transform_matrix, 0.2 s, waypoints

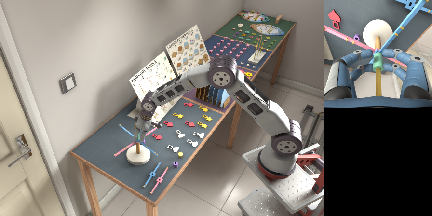R 781 -457 941, 20 -16 -97, 63 77 0, 18, tips 18 -17 131, 18 17 131, -18 18 131, -18 -17 130. Base. Camera 1164 559 2047, -34 -68 -64, -89 45 0
matrix: -0.749 0.633 0.196 0.781 0.611 0.774 -0.162 -0.457 -0.255 -0.002 -0.967 0.941; gripper: 0.018; thumb: 0.018 -0.017 0.131; index: 0.018 0.017 0.131; middle: -0.018 0.018 0.131; ring: -0.018 -0.017 0.130
base: 0.000 0.000 0.000

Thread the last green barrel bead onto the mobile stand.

matrix: -0.749 0.633 0.196 0.781 0.611 0.774 -0.163 -0.457 -0.255 -0.002 -0.967 0.942; middle: -0.018 0.012 0.128; ring: -0.018 -0.012 0.128
